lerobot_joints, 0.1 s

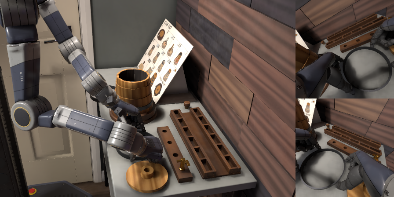R joints 77 18 -44 73 55 -77 -43, 427 -340 8, -8 42 -90, 98 17 -1, 50, tips 15 2 125, 15 91 126, 6 43 74, -10 40 66, -21 39 60. L joints -38 34 -46 58 -14 -74 97, 403 -201 9, 3 -19 -98, -99 -17 0, 65, tips 15 8 124, 15 -100 125, 6 -43 74, -10 -40 66, -22 -39 59. Torso joints 708. Base. Camera 236 -1140 703, 21 84 -50, 97 -22 3
{"right_j1.pos": 77.3, "right_j2.pos": 17.8, "right_j3.pos": -44.5, "right_j4.pos": 73.5, "right_j5.pos": 55.3, "right_j6.pos": -76.9, "right_j7.pos": -43.0, "right_grip.pos": 52, "right_thumb_x.pos": 14.8, "right_thumb_y.pos": 2.2, "right_thumb_z.pos": 124.7, "right_index_x.pos": 14.9, "right_index_y.pos": 91.2, "right_index_z.pos": 125.6, "right_middle_x.pos": 6.2, "right_middle_y.pos": 43.4, "right_middle_z.pos": 74.0, "right_ring_x.pos": -9.7, "right_ring_y.pos": 40.4, "right_ring_z.pos": 65.9, "right_little_x.pos": -21.1, "right_little_y.pos": 39.0, "right_little_z.pos": 59.7, "left_j1.pos": -37.6, "left_j2.pos": 33.9, "left_j3.pos": -45.8, "left_j4.pos": 58.3, "left_j5.pos": -14.1, "left_j6.pos": -73.6, "left_j7.pos": 96.6, "left_grip.pos": 68, "left_thumb_x.pos": 15.0, "left_thumb_y.pos": 8.5, "left_thumb_z.pos": 124.2, "left_index_x.pos": 15.0, "left_index_y.pos": -100.4, "left_index_z.pos": 125.4, "left_middle_x.pos": 6.1, "left_middle_y.pos": -43.4, "left_middle_z.pos": 73.9, "left_ring_x.pos": -9.8, "left_ring_y.pos": -39.9, "left_ring_z.pos": 65.6, "left_little_x.pos": -21.5, "left_little_y.pos": -39.3, "left_little_z.pos": 59.4, "t1.pos": 707.9, "forward.pos": 0.0, "left.pos": 0.0, "turn_left.pos": 0.0}

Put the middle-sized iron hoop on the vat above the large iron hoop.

{"right_j1.pos": 77.5, "right_j2.pos": 16.8, "right_j3.pos": -44.6, "right_j4.pos": 74.3, "right_j5.pos": 54.6, "right_j6.pos": -76.7, "right_j7.pos": -43.0, "right_grip.pos": 48, "right_thumb_x.pos": 14.8, "right_thumb_y.pos": 4.7, "right_thumb_z.pos": 124.7, "right_index_x.pos": 14.9, "right_index_y.pos": 87.7, "right_index_z.pos": 125.6, "right_middle_x.pos": 6.2, "right_middle_y.pos": 43.4, "right_middle_z.pos": 74.4, "right_ring_x.pos": -9.7, "right_ring_y.pos": 40.4, "right_ring_z.pos": 66.3, "right_little_x.pos": -21.3, "right_little_y.pos": 39.0, "right_little_z.pos": 59.2, "left_j1.pos": -38.9, "left_j2.pos": 35.1, "left_j3.pos": -45.5, "left_j4.pos": 56.3, "left_j5.pos": -13.6, "left_j6.pos": -72.9, "left_j7.pos": 97.3, "left_grip.pos": 61, "left_thumb_x.pos": 15.0, "left_thumb_y.pos": 4.0, "left_thumb_z.pos": 124.2, "left_index_x.pos": 15.0, "left_index_y.pos": -97.9, "left_index_z.pos": 125.4, "left_middle_x.pos": 6.1, "left_middle_y.pos": -43.5, "left_middle_z.pos": 73.9, "left_ring_x.pos": -9.8, "left_ring_y.pos": -39.9, "left_ring_z.pos": 65.6, "left_little_x.pos": -20.9, "left_little_y.pos": -39.3, "left_little_z.pos": 58.7, "t1.pos": 707.9, "forward.pos": 0.0, "left.pos": 0.0, "turn_left.pos": 0.0}
